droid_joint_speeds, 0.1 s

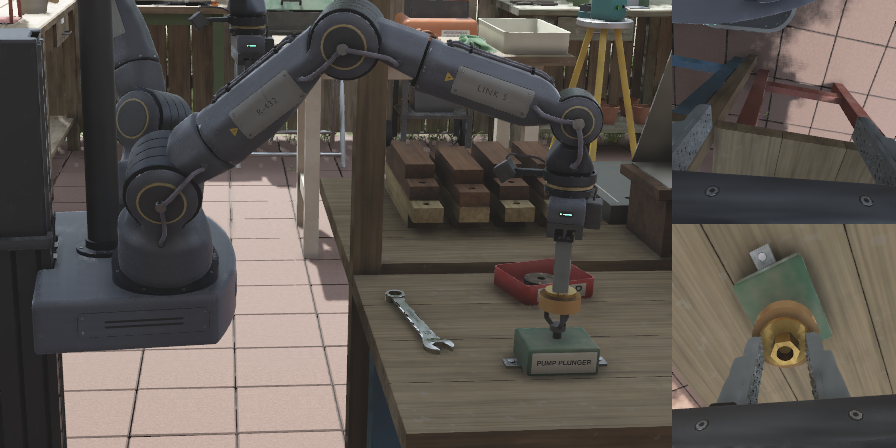R joints 8 45 -17 57 -8 73 7, 582 -407 127, 0 0 -100, 42 91 0, 32. L joints -39 -19 -6 124 -19 87 36, 227 191 264, 0 0 -100, 0 100 0, 110. Torso joints 539. Base. Camera -8 -1729 629, 20 94 -29, 98 -20 2

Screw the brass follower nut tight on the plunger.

[0.20, -0.03, 0.42, 0.00, -0.32, 0.03, -2.01, 0.71, 0.00, 0.00, 0.00, 0.00, 0.00, 0.00, 0.00, 0.00, 0.000, 0.000, 0.000, 0.00]
